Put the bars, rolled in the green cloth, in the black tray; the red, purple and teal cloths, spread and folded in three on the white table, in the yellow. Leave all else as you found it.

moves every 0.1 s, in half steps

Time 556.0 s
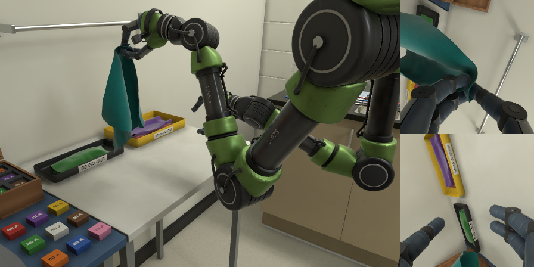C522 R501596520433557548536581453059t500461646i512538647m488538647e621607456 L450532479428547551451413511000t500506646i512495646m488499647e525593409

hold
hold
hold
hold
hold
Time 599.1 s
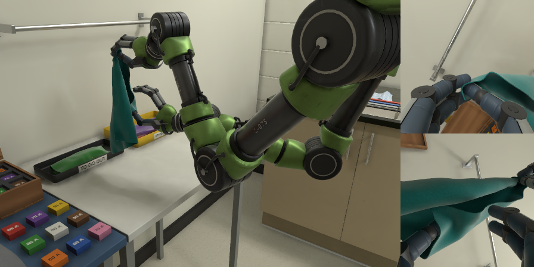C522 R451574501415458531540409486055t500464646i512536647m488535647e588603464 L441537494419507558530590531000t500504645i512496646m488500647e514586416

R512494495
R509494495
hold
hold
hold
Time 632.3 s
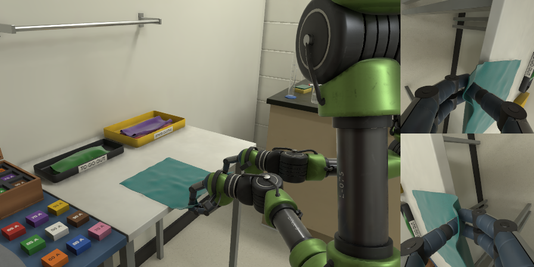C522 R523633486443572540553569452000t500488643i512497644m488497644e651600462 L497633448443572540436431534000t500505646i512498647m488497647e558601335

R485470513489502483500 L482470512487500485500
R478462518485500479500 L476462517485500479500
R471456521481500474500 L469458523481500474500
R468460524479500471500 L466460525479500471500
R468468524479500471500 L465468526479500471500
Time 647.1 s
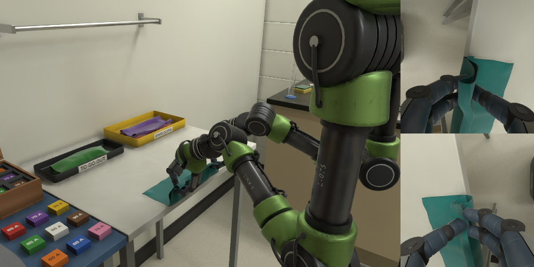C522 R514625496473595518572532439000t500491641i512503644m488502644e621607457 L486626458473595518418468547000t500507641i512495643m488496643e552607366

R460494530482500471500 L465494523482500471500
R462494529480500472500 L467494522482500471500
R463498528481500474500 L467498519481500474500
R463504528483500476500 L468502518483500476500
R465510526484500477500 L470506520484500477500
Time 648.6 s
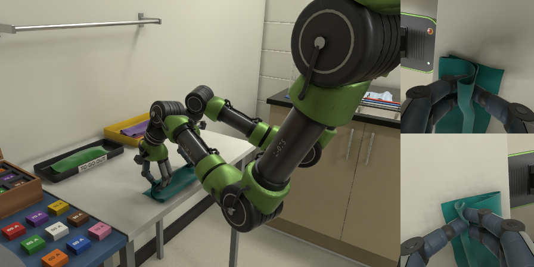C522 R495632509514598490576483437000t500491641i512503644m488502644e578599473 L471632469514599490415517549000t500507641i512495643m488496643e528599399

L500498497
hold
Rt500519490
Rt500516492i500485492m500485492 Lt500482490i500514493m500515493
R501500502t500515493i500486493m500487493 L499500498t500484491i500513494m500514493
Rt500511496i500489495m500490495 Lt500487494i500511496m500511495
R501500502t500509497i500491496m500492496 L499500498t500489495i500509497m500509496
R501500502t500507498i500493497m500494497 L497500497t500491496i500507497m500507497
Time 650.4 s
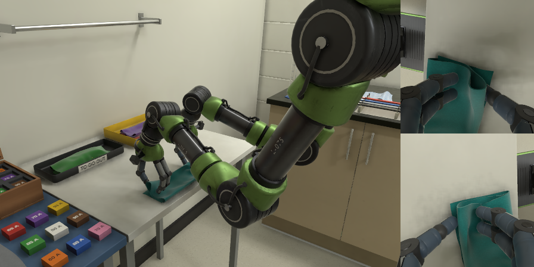C522 R493633512514598490575483437024t500479646i512520646m488520646e576598474 L468633470514599490414517549023t500521645i512480646m488480647e526598401

R491498505t500499500i500502500m500502500 L489498506t500502500i500498500m500498500
R493494504501500502500t500495500i500505500m500505500 L494494505501500502500t500505500i500495500m500495500
R494486502504500505500t500499500i500502500m500502500 L495486504504500505500t500502500i500498500m500498500
R497476503508500509500t500496500i500504500m500504500 L497474503506500508500t500504500i500496500m500496500
R498466501509500514500t500498500i500501500m500502500 L498466501509500511500t500501500i500498500m500498500
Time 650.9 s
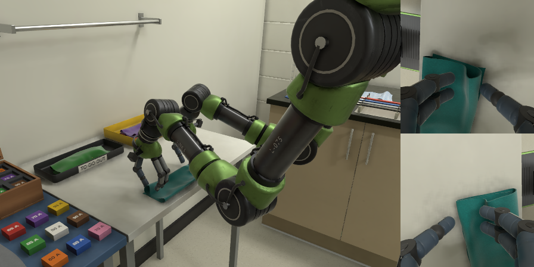C522 R491630513511599493576487436034t500474646i512525647m488525647e575597475 L466630472511599492414513549034t500526646i512475647m488475647e525597402

R498466501509500514500t500496500i500504500m500504500 L500466500509500514500t500503500i500496500m500496500
R500470500507500512500 L500470500507500512500
R500480500 L500480500505500509500
Ri500501500 Lt500501500
hold
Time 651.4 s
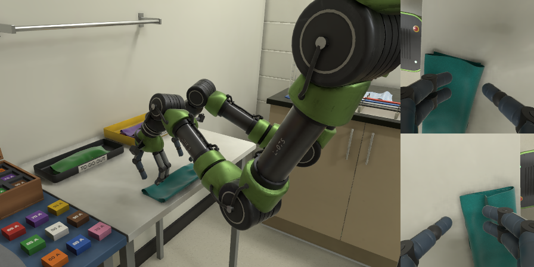C522 R490625513504600496577494436040t500471646i512528647m488528647e577598474 L465625472504600497413505550039t500529646i512472647m488472647e527598400

hold
hold
R508500494501500502500t500499500i500501500m500501500 L508500494501500502500t500502500i500499500m500499500
R515500487503500503500t500496500i500504500m500504500 L515500490503500503500t500504500i500496500m500496500
R529502476505500506500t500492500i500508500m500507500 L527502483505500506500t500507500i500494500m500494500
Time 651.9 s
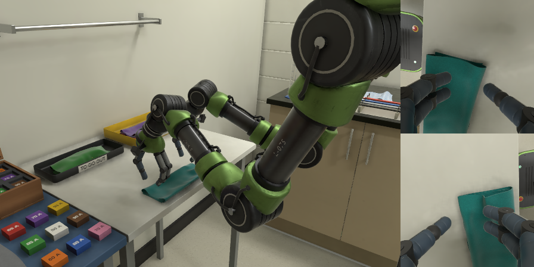C522 R492626512503600497577496436044t500469646i512530647m488530647e578599473 L467626471503600498413504550044t500531646i512470647m488470647e528599399

R537504467506500508500t500497500i500503500m500503500 L539504478506500508500t500503500i500497500m500497500
R547506459509500511500t500492500i500508500m500508500 L548506474508500509500t500507500i500493500m500493500
R550508454510500512500t500497500i500504500m500504500 L551506471510500512500t500504500i500496500m500496500
R551510455510500515500t500491500i500510500m500510500 L553508470510500515500t500508500i500492500m500492500
R548512458510500515500t500497500i500503500m500503500 L550510469510500515500t500503500i500497500m500497500
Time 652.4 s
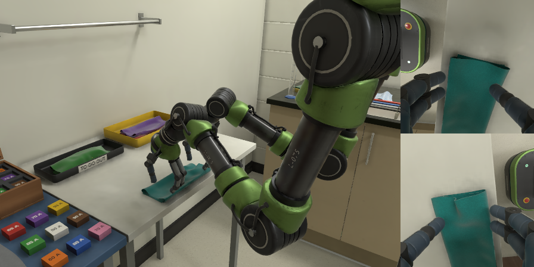C522 R501627504494600504576507436062t500460646i512539647m488539647e593605466 L477627466494600504414493550060t500539646i512462647m488462647e538604389

R542512463511500517500t500490500i500509500m500510500 L542512476510500515500t500508500i500492500m500492500
R534512472511500517500t500496500i500503500m500504500 L533514481511500517500t500503500i500496500m500496500
R523516481512500518500t500494500i500506500m500506500 L523516487512500518500t500504500i500495500m500495500
R515520487512500518500t500498500i500503500m500502500 L517520489514502520500i500498500m500498500
R511524491514500520500i500502500 L512524493515500521500
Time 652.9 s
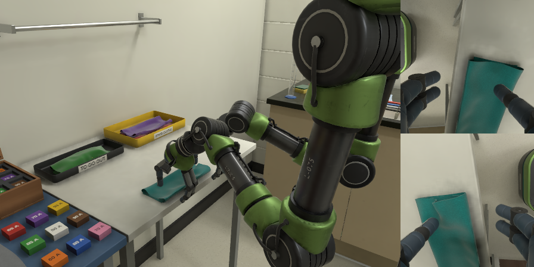C522 R507631499481597513574523437076t500453646i512546647m488546647e609607460 L482631462481597513416477549071t500544646i512457647m488457647e547607376

R511528494515500521500 L509528492515500521500
R509528495515502521500 L508528494516500520500
R508528494514500520500 L506528495515500519500
R505526496513500515500 L505526496513500515500
R503524497511500514500 L503524497509500514500t500499500i500501500m500501500
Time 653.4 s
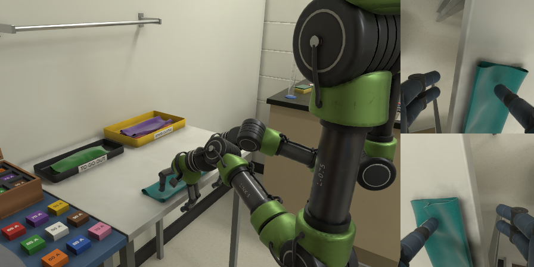C522 R508637498468592523570540440076t500453646i512546647m488546647e621607457 L483637462467592523420460545071t500545646i512456647m488456647e553607365

R502522499507500512500t500504500i500497500m500497500 L503522497507500512500
R503520497506500511500t500499500i500500499m500500499 L503520497506500511500
R503516497t500503500i500497500m500497500 L503516497506500508500
R503512497504500505500t500500499i500499500m500499500 L504510499t500497500i500503500m500503500
R503508497504500505500t500505499i500496500m500496500 L504506499504500505500t500494500i500504500m500504500
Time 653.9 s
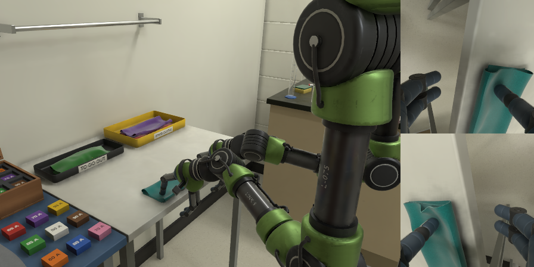C522 R508640498462588527567547442073t500453645i512544647m488543647e625607457 L483640462462588527423453543069t500544646i512458647m488458647e554607361

R505506496505500506500t500503500 L505504496504500505500t500497500i500503500m500503500
R507504496505500506500t500506500i500497500m500497500 L506504495505500506500t500499500i500503500m500503500
R509502495505500506500t500509500i500494500m500494500 L505504493505500506500t500491499i500506499m500506499
R509502495504500507500t500501500i500497500m500497500 L506502495504500507500t500496500i500503500m500503500
R509502495504500507500t500508500i500494500m500494500 L506500495504500507500t500495500i500505500m500505500
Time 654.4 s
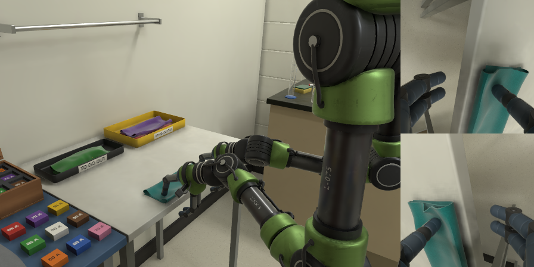C522 R509640498457585530564553444065t500456645i512538646m488538646e629606456 L484640461457585530426448541060t500541645i512464646m488464647e555607358

R507502496505500506500t500519497i500487498m500487498 L508502494505500506500t500492500i500506500m500506500
R507500496505500506500t500508500i500495500m500495500 L506500492505500506500t500483497i500512498m500512498
R509500495505500506500t500505500i500496500m500496500 L505500493505500506500t500495500i500503500m500503500
R509502495505500506500t500512499i500491499m500491499 L506500495504500507500t500493499i500505499m500505499
R507502496505500506500t500505500i500497500m500497500 L506502495505500506500t500486497i500511498m500511498
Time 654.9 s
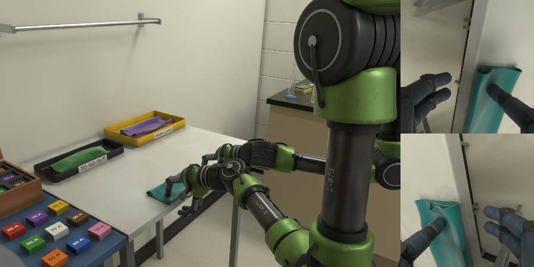C522 R510640497452581534561558447044t500466645i512527646m488527646e633605456 L485640460452581533429442539045t500534645i512472646m488472646e556606355

R507500496504500507500t500515497i500490498m500490498 L506500495506500508500t500496500i500502500m500502500
R509502495504500507500t500503500i500499500m500499500 L506500495506500508500t500487498i500509499m500509499
R509500495504500507500t500512498i500492499m500492499 L506502495505500506500t500498501i500500501m500500501
R509500495505500506500t500502501i500500501m500500501 L506500495504500507500t500488497i500508498m500509498
R507500496505500506500t500512498i500493499m500493499 L506500492504500507500t500499501i500499501m500500501
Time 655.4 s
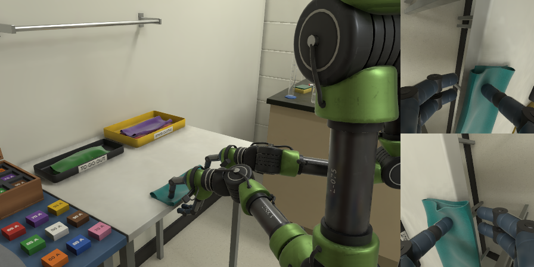C522 R512639496447577537558564449032t500472644i512521645m488521645e636605456 L486639459448577537433436537027t500525644i512481645m488481645e557606352

R507500496505500506500t500500501i500501501m500501501 L506500492505500506500t500489498i500507499m500507499
R509500495505500506500t500510498i500494499m500494499 L506500492505500506500t500498501i500500501m500500501
R509500495505500506500t500497502i500500502m500500502 L506498495505500506500t500485495i500510497m500511497
R507498496505500506500t500508498i500495499m500495499 L506500495505500506500t500475489i500518493m500518493
R506498498504502505500t500519493i500487496m500487496 L505500496t500475489i500519493m500519493
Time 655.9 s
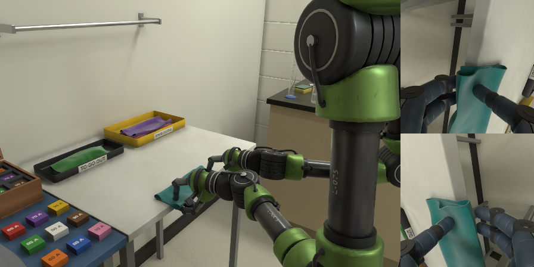C522 R513639495444573539555568452023t500477644i512517645m488517645e639604456 L487638459444572540436431534002t500512640i512493641m488493642e558605349

Rt500530486i500479491m500479491 Lt500484494i500512497m500512496
Rt500523490i500483493m500483493 Lt500493499i500504500m500504500
R503506500500500500500t500513496i500492498m500491497 Lt500499502i500501501m500501501
Rt500504501i500498501m500499501 Lt500501503i500499501m500500501
Rt500501502i500501502m500502502 Lt500503503i500499501m500499501
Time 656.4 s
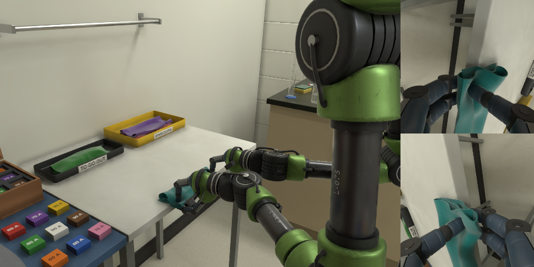C522 R513638495442571540553570452000t500489641i512507643m488506643e640604456 L488638458443572541437431534000t500509641i512492644m488493644e558605348

Rt500499502i500501501m500502502 Lt500504503i500498501m500499501
Rt500498502i500502501m500502502 Lt500505503i500498501m500498501
Rt500497502i500503501m500502501 Lt500506503i500498501m500498501
Rt500497503i500503502m500502501 Lt500506503m500498501
Rt500497503i500503502m500502501 Lt500507503i500499501
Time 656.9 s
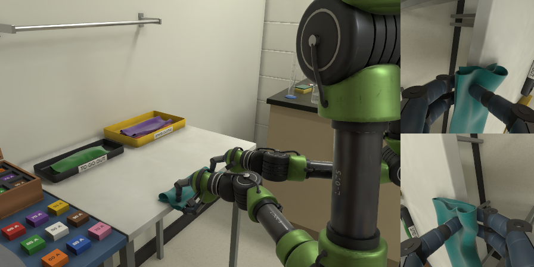C522 R514638495442571540553570452008t500485644i512510645m488510645e640604456 L488638458443572541437431534003t500510642i512489645m488490646e558605348

R495506504t500498502m500502501 Li500499501m500499501
hold
Lm500499500
hold
L493506504500498500500
R498504504i500501500 L493504504i500499500m500499500
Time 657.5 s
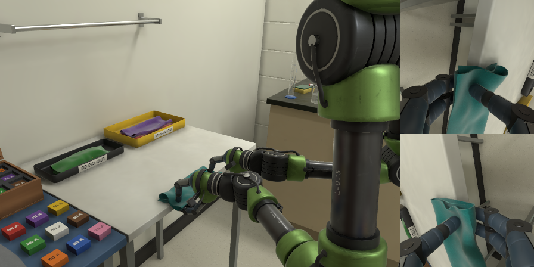C522 R513638495443571540553570452012t500482645i512511646m488512646e640604457 L488638458443572541437431534005t500511642i512488646m488489646e558605348

R498500504501500502500t500499500 L491500502501498502500t500505504
R498496504t500507497i500495498m500495498 L491496502t500503504
R498492504t500515494i500488496m500489496 L491494502i500504500m500503500
R500488503t500524488i500481491m500482491 L496490501t500496500
R501486502t500525486i500481490m500481490 L497488500t500495500i500504500m500504500
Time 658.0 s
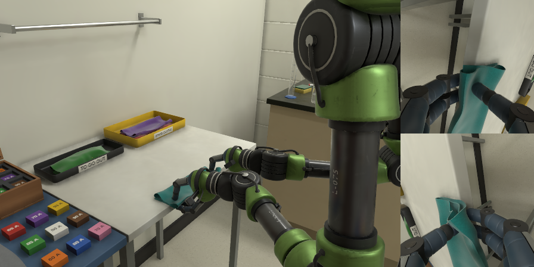C522 R513637496442571541553571453000t500491642i512505644m488504643e640604456 L487637458443571541437430533007t500514646i512490646m488490646e558605348

Rt500521488i500482491m500484492 L497488500t500495500i500505500m500504500
L500492500t500495500i500505500m500504500
R500498500 Lt500495500i500505500m500504500
Lt500494500i500505500m500505500
Rm500484492 Lt500496500i500506500m500505500
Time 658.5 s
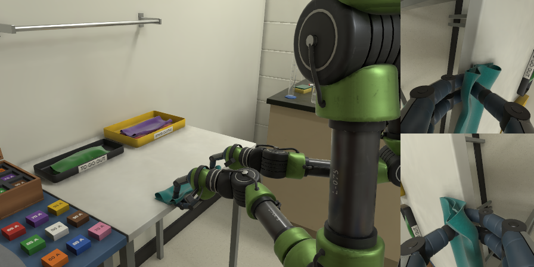C522 R513636496442571541553570453000t500492641i512504644m488504643e640604456 L487636458442571541437430533000t500510647i512494648m488493648e558605348

Lt500498499m500506499
Lt500491496i500507497m500506497
Lt500479490i500515492m500514493
Lt500469482i500522487m500521488
Lt500465477i500526484m500525485
Lt500466478
hold
Li500525485
R502496499 L499498498
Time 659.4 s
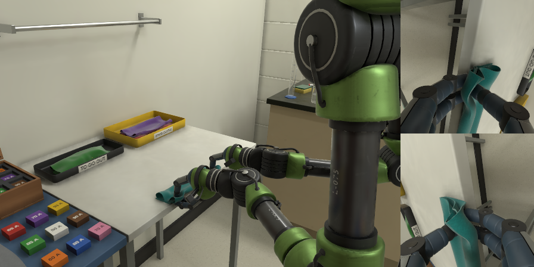C522 R513636496442571541553571453000t500492641i512504644m488504643e640604456 L487635458442571541437430533000t500508646i512496647m488496647e558605348

R502490499 L499492498501500502500
R502480499500502503500 L499482498
R501470502 L502472499503500503500
R501462502501502504500 L502462499503498503500
R501458502501502504500 L502456499503498503500
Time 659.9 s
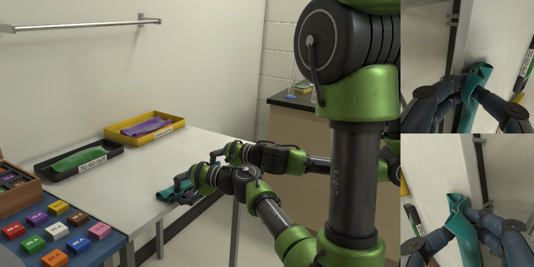C522 R513631496442570541551571452000t500492641i512504644m488504643e640604456 L487631458441570541438429532000t500508646i512496647m488496647e558605348

R500456500502502506500 L499454498505498503500
R498456501502502506500 L497454500505498503500
R494452505504502507500 L493454504507498505500
R489448509502502509500 L488450507507498505500
R483446514503502510500 L482446512508498506500
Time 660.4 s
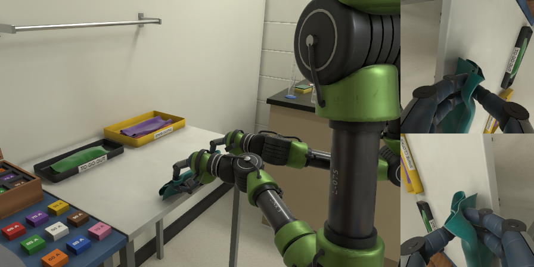C522 R512621497439566543547574453000t500492641i512504644m488504643e640604457 L485621459439566543439426529000t500508646i512496647m488496647e558605349

R479446515505502512500 L476446515509496508500
R474450519505502512500 L473452517509496508500
R471454521505502512500 L471456518509498508500
R466460528505502512500 L465460526509498508500t500468479
R459464536505502512500 L458462534508498509500
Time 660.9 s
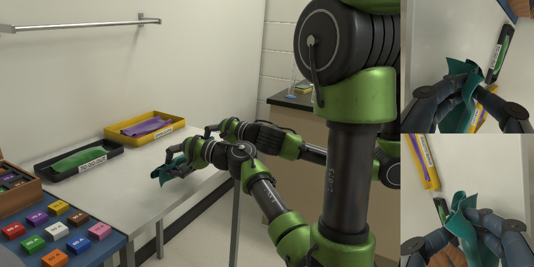C522 R505611501434560546540579454000t500492641i512504644m488504643e634605456 L479611463435560546443421523000t500508646i512496647m488496647e556606354

R450466546505502512500 L449466545510498510500
R443468554505502512500 L444468551510498510500
R442470555505502512500 L441472554509498508500
R445474553505502509500 L444474551508498506500
R456478544504502507500 L453480541507498505500
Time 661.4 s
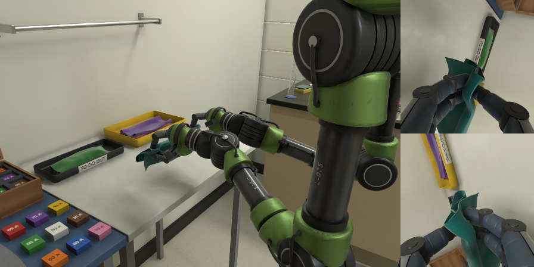C522 R493604512430553549533584456000t500492641i512504644m488504643e620607457 L467604475431553549448416516000t500508646i512496647m488496647e551607368

R467484532504502507500 L466484531505498506500
R481490521 L478490518
L491494508
hold
hold
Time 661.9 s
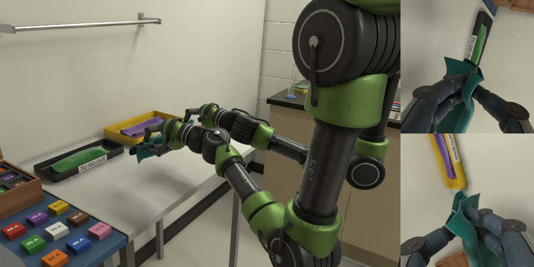C522 R489602516429550550530585457000t500492641i512504644m488504643e615607459 L463602479429550550450415514000t500508646i512496647m488496647e549607373

hold
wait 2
B501499500
B504494500
B510485500
B517474500
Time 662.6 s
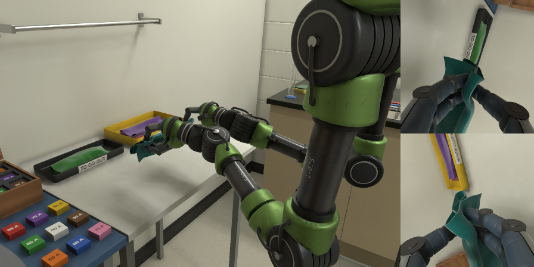C522 R489602520429550550530586458000t500492641i512504644m488504643e615607462 L462602483429550550450415514000t500508646i512496647m488496647e549607377

B523465500
B527458499
B531452499
B535447500
B537444500
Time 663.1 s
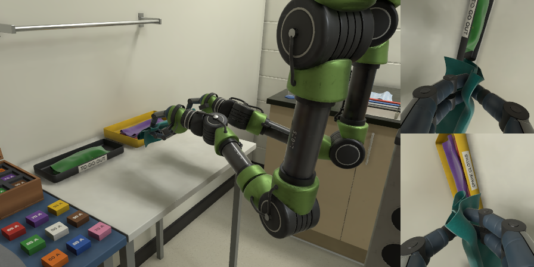C522 R490602551429550550530585457000t500492641i512504644m488504643e616607489 L463602514429550550450415514000t500508646i512496647m488496647e549607404

B537444500
B536445499
B534448499
B531452500
B527458500
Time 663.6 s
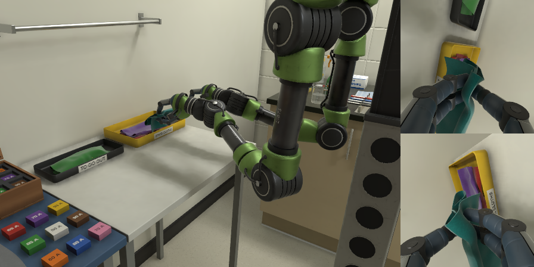C522 R491602585429550550530585457000t500492641i512504644m488504643e617607523 L465602548429550550450415515000t500508646i512496647m488496647e550607438

B522466500
B516475500
B510485500
hold
hold
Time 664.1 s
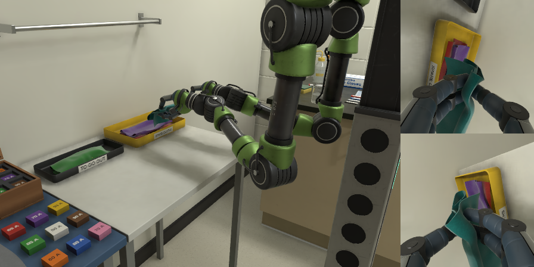C522 R491602596429550550530585457000t500492641i512504644m488504643e618607537 L465602559429550550450415515000t500508646i512496647m488496647e551607452

hold
hold
hold
hold
hold
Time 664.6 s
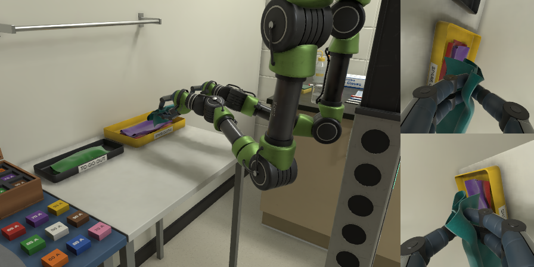C522 R491602596429550550530585457000t500492641i512504644m488504643e617607537 L465602558429550550450415514000t500508646i512496647m488496647e551607452

hold
hold
hold
hold
R500498500 L500498500
R495498504 L495498504
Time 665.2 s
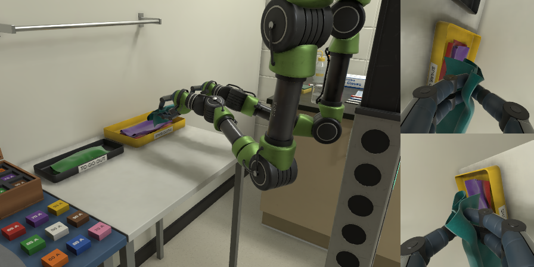C522 R491602595429550550530585457000t500492641i512504644m488504643e617607537 L465602558429550550450415514000t500508646i512496647m488496647e551607452

R488498507 L489498506
R477498516501500502500 L477500513501500502500
R468498524501500504500 L465500521503500503500
R456498531 L453500531504500502500
R448500537501500504500 L445500537504498502500
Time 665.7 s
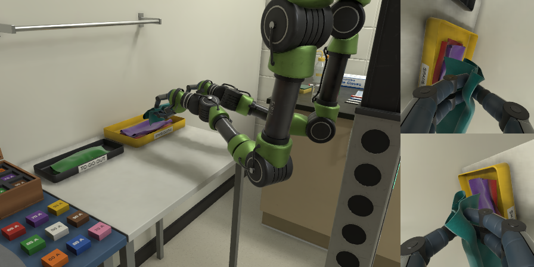C522 R486602599428548550528586458000t500492641i512504644m488504643e612607539 L459602562429549550451414513000t500508646i512496647m488496647e548607457

R439498542503500503500 L439498539504498502500
R437498546502500506500 L436498542504498505500
R436496548 L435498543
R437498546501500504500 L435500543504500505500
R439498542501500504500 L438500541
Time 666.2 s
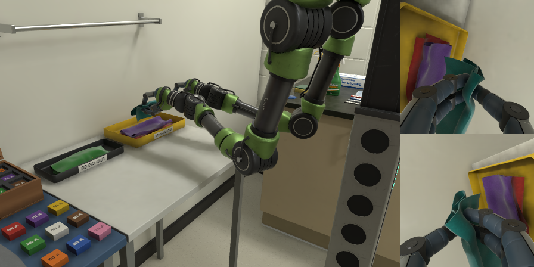C522 R472602609427546551526587459000t500492641i512504644m488504643e597605544 L446602572427546551453412511000t500508646i512496647m488496647e540604469

R445498540503500503500 L442500537504500502500
R448500537503500503500 L447502536504500502500
R449504536503500503500 L450504533
R449510536503500503500 L450510533503500503500
R449516536503500503500 L448516535
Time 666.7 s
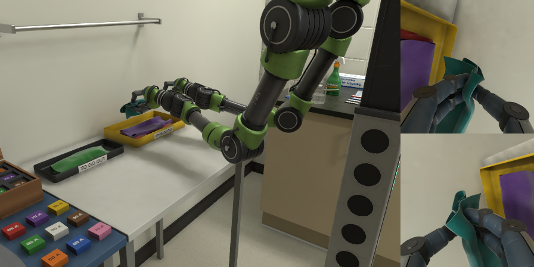C522 R459603617426543552524589460000t500492641i512504644m488504643e585601550 L433602580426543552454411509000t500508646i512496647m488496647e532599478

R451520535 L450522533503500503500
R455524534501500504500 L453524531
R462526529 L459526526501500502500
R471528521 L468528521501500502500
R480526514 L479528512
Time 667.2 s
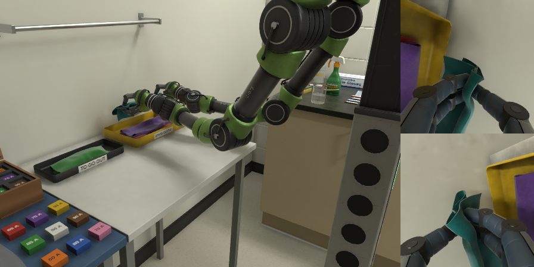C522 R450608624425541552522590461000t500492641i512504644m488504643e575596555 L423608587425541552456410508000t500508646i512496647m488496647e524593487

R491528508 L491530505
R498530501499500498500 L497530500499500498500
R504532499 L502532496
R506530498497500497500 L503532495497500497500
R507528496496500495500 L506530492496500495500
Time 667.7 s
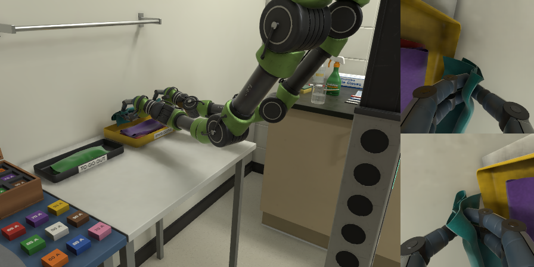C522 R448615625425542552523589461000t500492641i512504644m488504643e573595556 L422615588426542552456411508000t500508646i512496647m488496647e523592489

R511526494495500491500 L510528490494500492500
R515524490494500487500 L513524487491500489500
R521520488493498485500 L517522483487500487500
R524518485492498484500 L522518482487502487500
R523512487493498485500 L520512484488502489500
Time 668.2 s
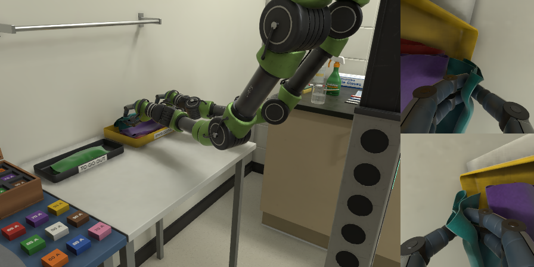C522 R451620623429551549531585457000t500492641i512504644m488504643e576596555 L425620586429551549449415515000t500508646i512496647m488496647e524594486

R517506489495498488500 L515508487490502490500
R509504492498498491500 L511506491
hold
R504500499
hold
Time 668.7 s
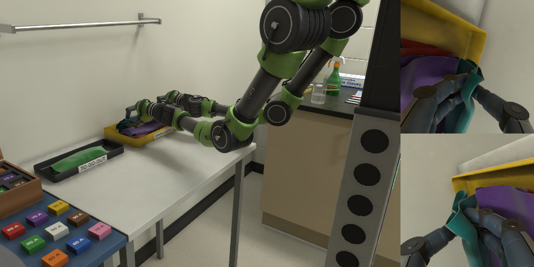C522 R453622622432556548536582456000t500492641i512504644m488504643e577597554 L427622584432556548446418519000t500508646i512496647m488496647e526595485

hold
L500498497
hold
R505500496497500497500 L503500495497500497500
R511502494495500494500 L508504491495500494500
R517504489493500488500 L515506487490500488500
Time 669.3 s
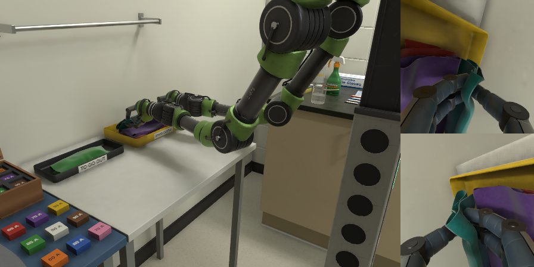C522 R454622621433558547538580455000t500492641i512504644m488504643e578597554 L428622584433558547444420520000t500508646i512496647m488496647e526595485

R523506487489500483500 L520508484487500485500
R521506485488498479500 L522508482485502481500
R520508486485498476500 L520508484484502480500
R517508489485498476500 L515506487482502478500
R512506493485498476500 L511506491482502478500
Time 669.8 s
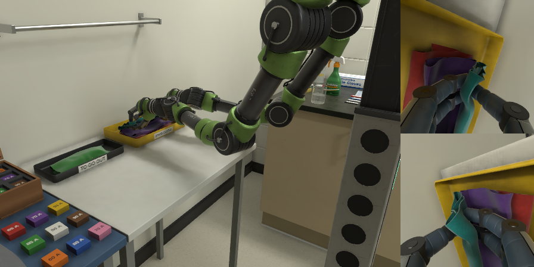C522 R458624618443572540550569448000t500492641i512504644m488504643e579598553 L432624581443572540434431529000t500508646i512496647m488496647e527596483

R511506494485496476500 L509504492481502477500
R509502495484496474500 L508506494481502477500
R507502496483496473500 L506504495480504475500
R505502496483496473500 L503504495480504475500
R505504496483498473500 L503502495478504474500
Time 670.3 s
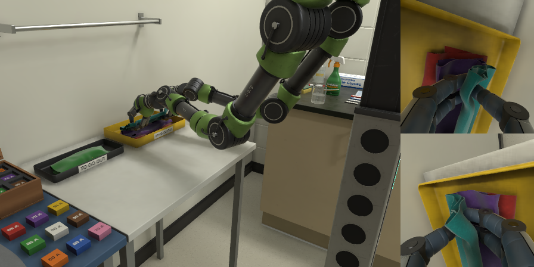C522 R460625617457586529563551442000t500492641i512504644m488504643e574595556 L433626580457586530424448540000t500508646i512496647m488496647e523593487

R505504496482498471500 L503504495480502472500
R504502499480498470500 L505504496479502471500
R504502499479498468500 L503504497477502469500
R504502499479498468500 L503504497476502468500
R503502497479498468500 L503502497477502469500
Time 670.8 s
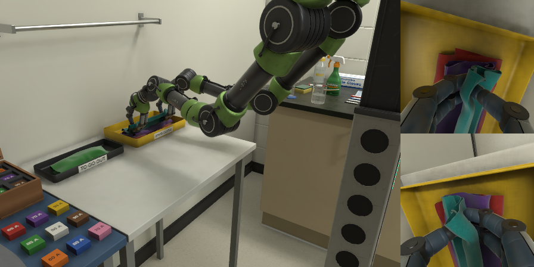C522 R461627617478596516573527437000t500492641i512504644m488504643e565589560 L434627579478596515416473547000t500508646i512496647m488496646e516586494

R503500497481498474500 L502500496481502474500
R503498497488498482500 L502500496488502482500
R503498497492498491500 L502498496494500489500
L505498496496500495500
R503498500499500498500 L503496497
